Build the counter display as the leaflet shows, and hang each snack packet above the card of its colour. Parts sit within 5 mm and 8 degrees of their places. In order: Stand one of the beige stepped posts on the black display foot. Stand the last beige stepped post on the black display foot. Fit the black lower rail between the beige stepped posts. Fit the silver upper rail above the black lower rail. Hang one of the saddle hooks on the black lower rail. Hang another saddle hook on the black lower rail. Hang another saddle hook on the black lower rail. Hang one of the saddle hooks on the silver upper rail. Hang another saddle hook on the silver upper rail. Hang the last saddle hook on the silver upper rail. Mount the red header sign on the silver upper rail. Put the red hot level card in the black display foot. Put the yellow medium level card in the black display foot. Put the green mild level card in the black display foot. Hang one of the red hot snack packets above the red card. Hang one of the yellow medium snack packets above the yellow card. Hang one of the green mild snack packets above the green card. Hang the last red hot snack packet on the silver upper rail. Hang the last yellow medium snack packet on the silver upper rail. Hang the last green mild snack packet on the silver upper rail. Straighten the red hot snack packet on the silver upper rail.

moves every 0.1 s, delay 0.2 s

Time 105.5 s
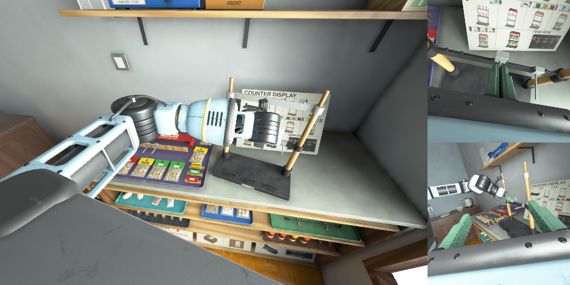C542 R610572274430481569570500571101e612602172 L543592361528568568593500463003e452553329 E521542

L500505500
L500503501
L500501502
L501501502
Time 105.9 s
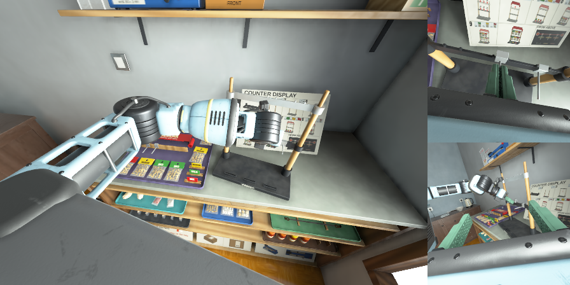C542 R610572274430481569570500571101e611602172 L543595361525571566593501463003e453554329 E521542

L501501502
L500502502
L500503501
L500506499
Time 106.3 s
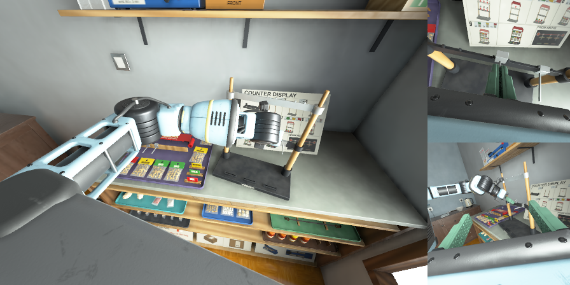C542 R610572274430481569570500571101e611602172 L543595362525571566593501463003e453554329 E521542

L500508498
L500508499
L499507500
L499505500
